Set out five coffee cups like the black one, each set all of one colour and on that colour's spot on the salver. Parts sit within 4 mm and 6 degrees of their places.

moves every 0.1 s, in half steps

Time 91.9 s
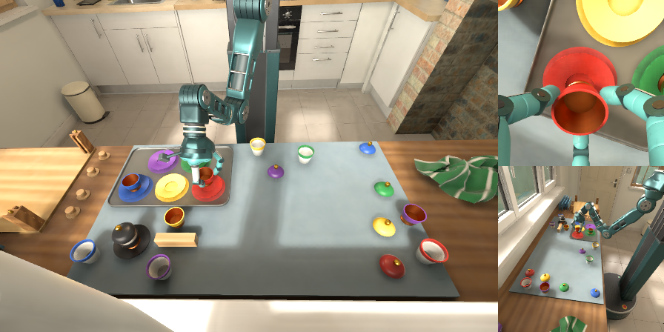C549 R458637361500600500512500599048t500466652i527516651m472516651e481622424

R500508500
R502516500
R502522502
R500522500
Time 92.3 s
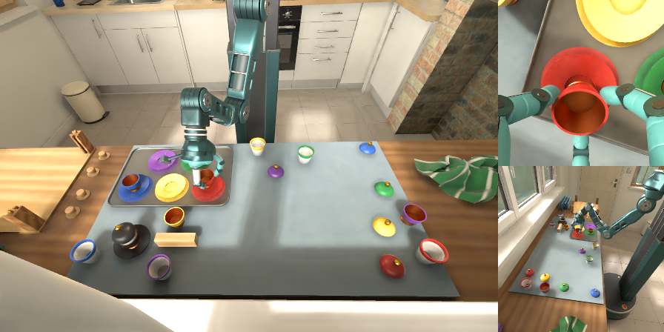C549 R458640361500600500512500599048t500466652i527516651m472516651e482623426

R500520500
R500514500
R500510500
R500506500t500506498i492496498m508495498
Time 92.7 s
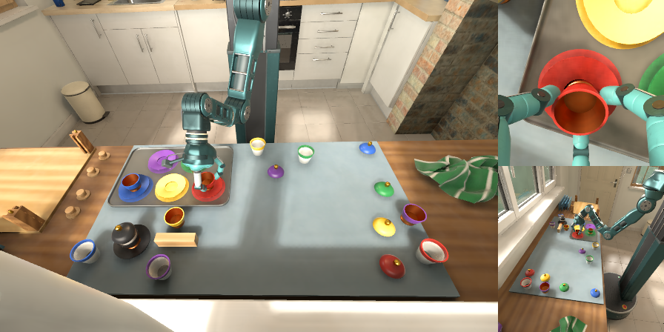C549 R458643361499600500512500599048t500466652i527516651m472516651e482624427

Rt500502499i497499499m503498499
Rt500499500i501500500m499500500
Rt500499500i501501500m499501500
Rt500498500i502501500m498501500
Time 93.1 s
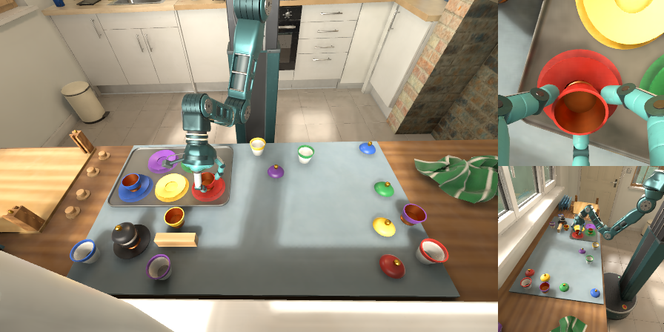C549 R458643361500600500512500599051t500465652i529517652m471517652e483624428

Rt500498500i502501500m498501500
Rt500495500i504503500m496503500
Ri505503500m495503500
Ri504502501
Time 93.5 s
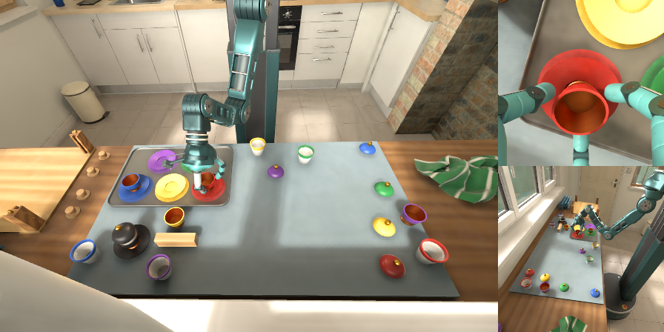C549 R458643361500600500512500599060t500460652i532519652m468519652e483624428

Ri503502501m497502501
hold
hold
R500478500t500500501
R498458496498500500500
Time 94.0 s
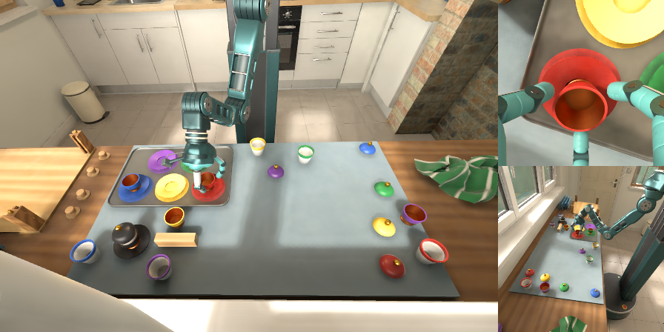C549 R458642361500600500512500599065t500459652i535520653m464521653e482624427

R489448480494502500500
R477456465490502500500t500497500i503501500m498501500
R462466441478502503500t500496500i504502500m497502500
R452478425468500505500t500498500i502501500m499501500
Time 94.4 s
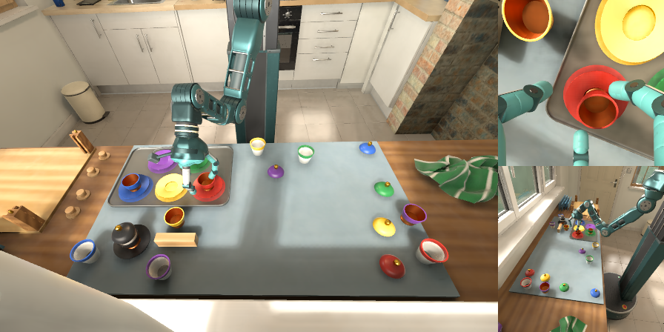C549 R453633352499599489513511599070t500457653i537522653m463522653e479619422

R450490421462500505500t500495500i504503500m496502500
R450496423460500505500
R450500425460500505500
R452502425464500505500m498501500
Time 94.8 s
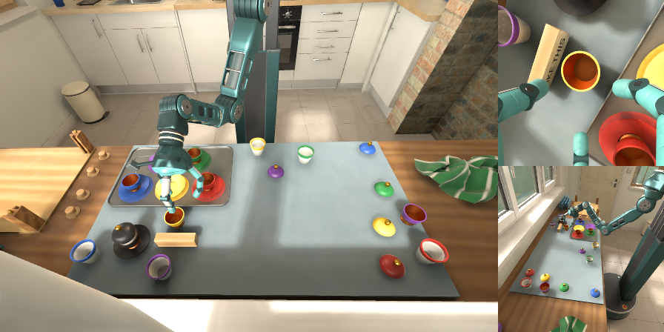C549 R443631335496593463512537592077t500453653i540523653m460523653e475618422

R460508437472502505500
R471512453482502504500
R485512474
R494504490496500502500
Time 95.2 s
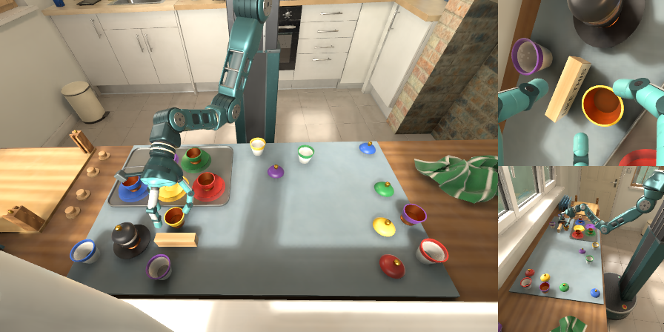C549 R437633326494589454512546588078t500452653i541523653m459523653e473617420

R500500500498500500500
hold
R500502502
R500512500
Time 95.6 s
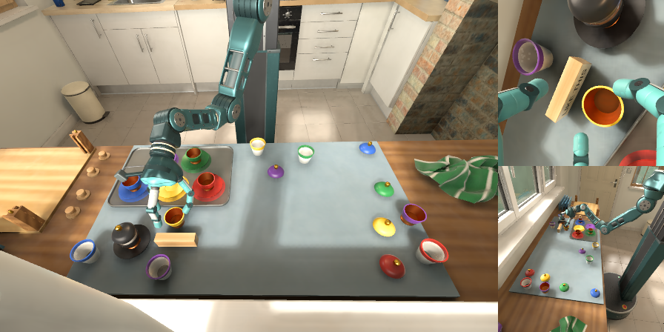C549 R437633326494588453512547588078t500452653i541523653m459523653e473617421

R500522500
R502532500
R502536498
R500534498
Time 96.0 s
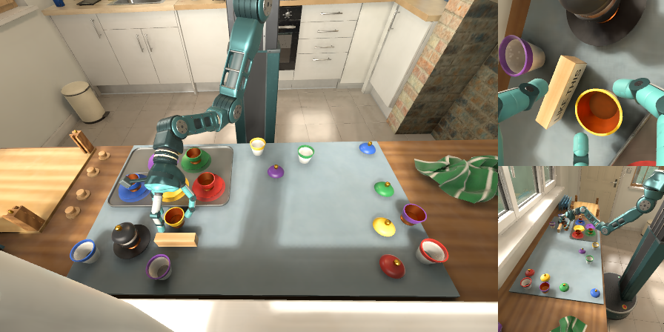C549 R438640326494588454512547588078t500452653i541523653m459524653e474618422

R500526500t500503500i498499500m502499500
R500516502t500504499i496498499m504498499
R500508500t500502500i498499500m502499500
hold
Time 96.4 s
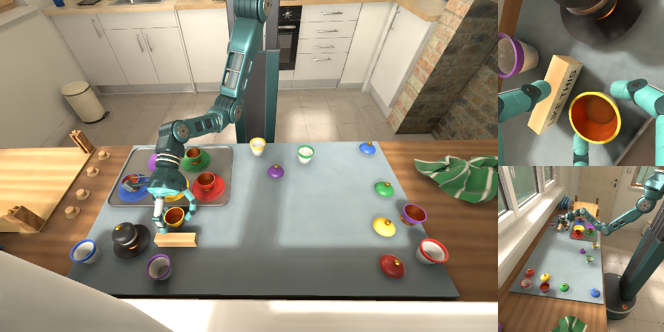C549 R437643326494588454512547588072t500455652i538522652m462522652e475619423

R500500500
hold
Rt500505500i496498500m504498500
hold
Rt500502500i498499500m502499500
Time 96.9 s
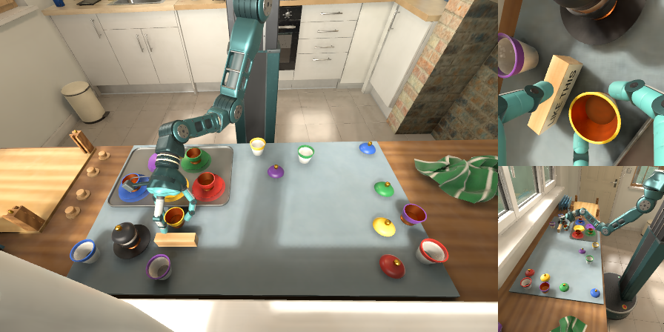C549 R437643326494588454512547588066t500459653i536521652m464521653e475619423

Rt500505499i493496499m507496499
Rt500505500i496498500m504498500
R500502500i496498500m504497500
Rt500501500m503498500
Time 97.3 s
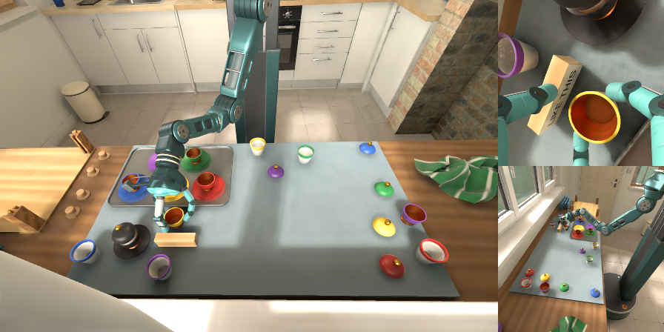C549 R437643326494588454512547588060t500463653i534519653m466519653e475619423

R500504500t500503499i493496498m507496498
Rt500507497i488493496m512493496
Ri488493496m512493496
hold
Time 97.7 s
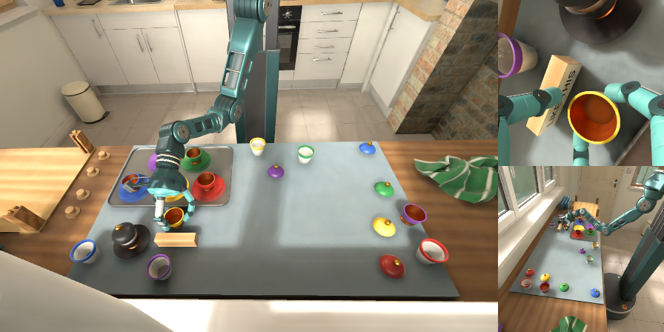C549 R437643326494588454512547588053t500470650i532519652m468519652e475619423

hold
R500480504
R496462512500502500500
R487452534500506500500
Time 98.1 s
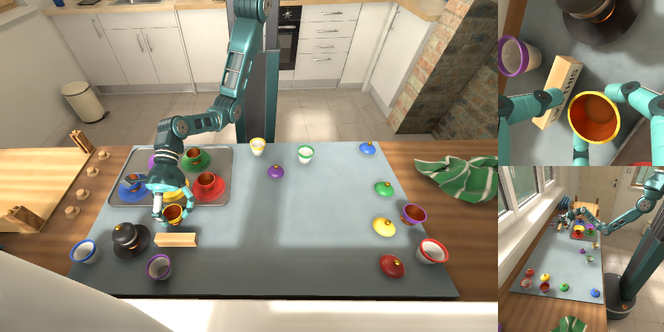C549 R437639328494588454512547587053t500470650i532519652m468519652e475619423

R480458561500508500500
R472470585500512500500
R469482595500514500500
R469494597500516500500
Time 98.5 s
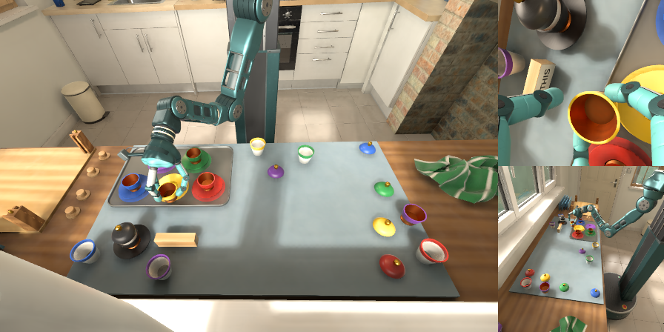C549 R431633345489588454520547586053t500470650i532519652m468519652e474623431

R470500591500516500500
R476508571502514500500
R483512548502510500500
R493510524
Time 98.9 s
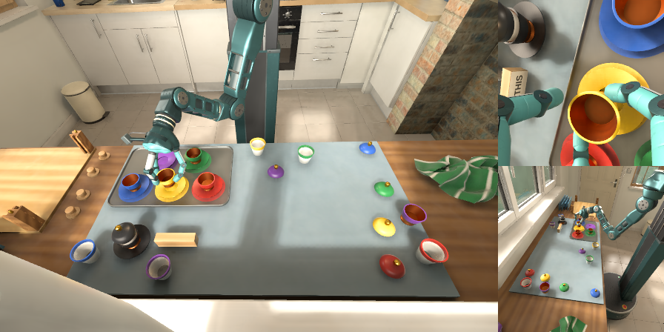C549 R426635358485588455527547584053t500470650i532519652m468519652e476627440

R496504508
hold
hold
hold
R502508500
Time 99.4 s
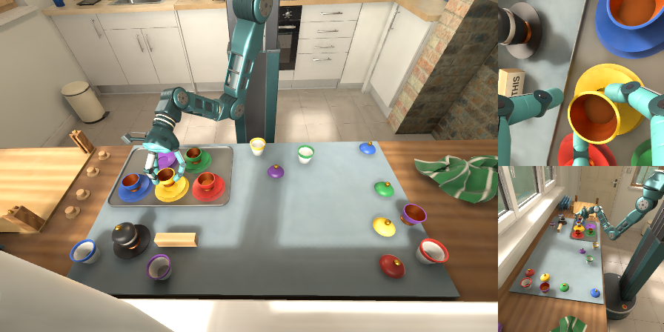C549 R426635358485588455527547584053t500470650i532519652m468519652e476628440

R500516500
R500522500
R500522500
R502520500
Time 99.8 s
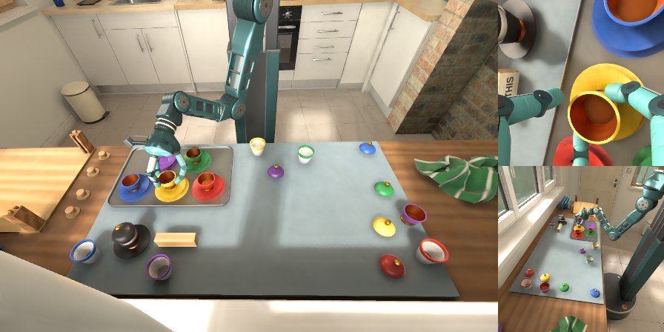C549 R426639358485588456527547584053t500470650i532519652m468519652e478628442

R500514500
R500510500
hold
R500502500t500496501i493496498m507496498
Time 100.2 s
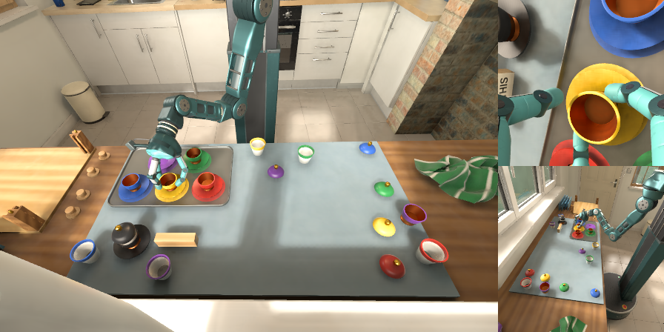C549 R426641358485588456527547584053t500470650i532519652m468519652e478629442

Rt500490502i501500500m499500500
Rt500486503i506503501m494503501
Ri506504501m493504501
Rt500493501i506504500m493504500
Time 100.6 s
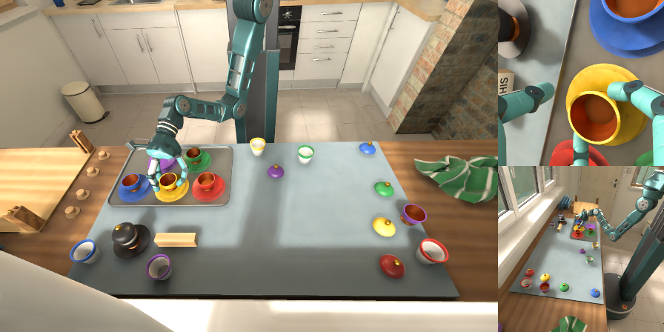C549 R426641358485588456527547584068t500458652i536521653m464521653e478629442

Ri503502500m497502500
Rt500499500
hold
Ri499500500
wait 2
R500478500
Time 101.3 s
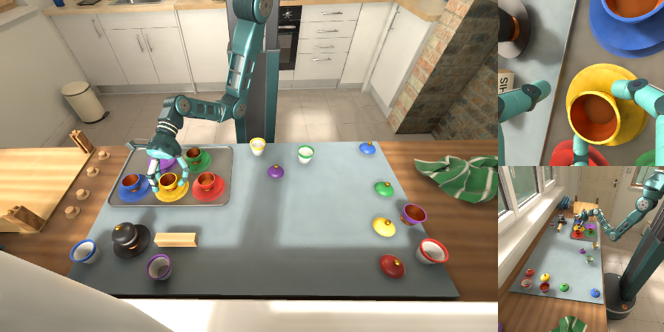C549 R426641358485588456527547584074t500455653i539523652m461523653e478629442

R504454500
R522442495500496500500
R546446491500490500500
R576460484500484500500
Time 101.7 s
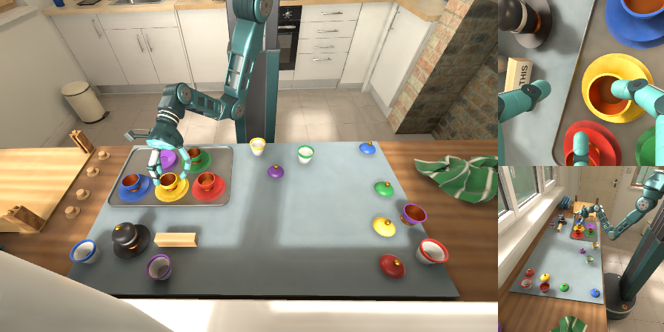C549 R430631358487588455525547585074t500455653i539523652m461523653e477627439

R597472479500480500500t500499500i501500500
R609488479500478500500
R613496479500476498500
R613500477500476498500
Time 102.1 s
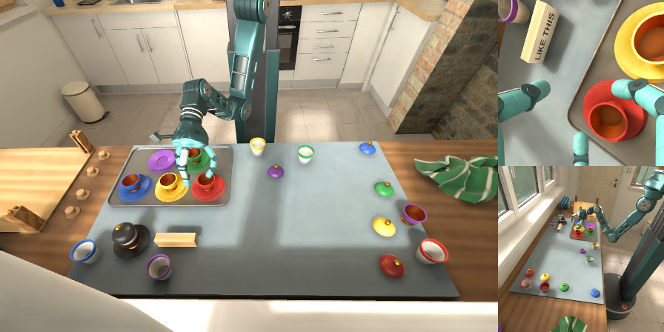C549 R455628353495588453510547588075t500454653i539523652m461523653e483629439

R611500477500474500500m499500500
R611502477500474500500
R613502477500474498500t500499500i501501500
R613502477500476498500
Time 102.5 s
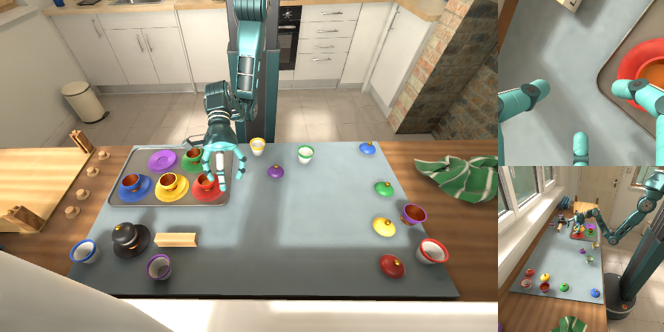C549 R475628349502588453496547588075t500454653i540523652m460523653e490630438

R611502477500476498500
R611502477500474500500
R611502477500474500500t500499500m499501500
R613502477500476498500
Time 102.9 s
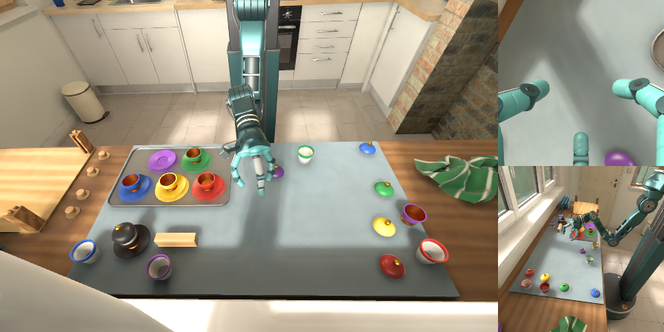C549 R502629344511588455479547586077t500453653i540523652m460523653e496629436

R613502477500478498500
R611502479500478500500
R611502479500478500500
R611502477500478498500
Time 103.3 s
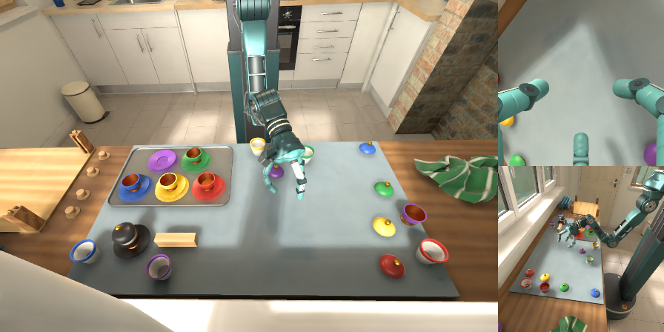C549 R525629340517589457466546582077t500453653i540523652m459523653e503628431

R613502477500480498500
R613502477498480498500
R611502477498480500500
R609502477500482500500
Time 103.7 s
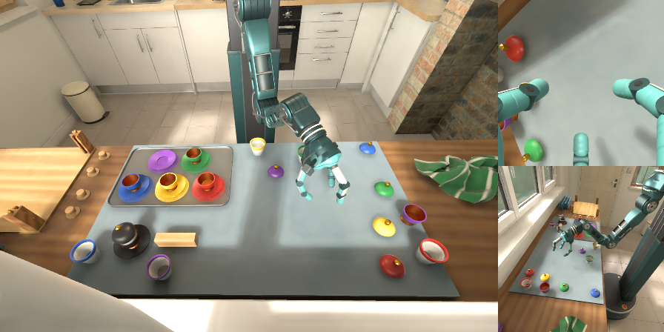C549 R549630336523589460454546576077t500453653i540523652m459523653e511624426

R611502477500484498500
R613502477500484498500
R613502479498484498500
R613500479498484500500
